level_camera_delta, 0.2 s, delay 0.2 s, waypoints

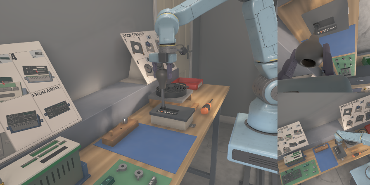R 104 181 730, 0 100 0, 78 0 -63, 54. Base. Camera 379, -2 31 95, 100 7 0

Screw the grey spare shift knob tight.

R480500491500592501492 B500500500
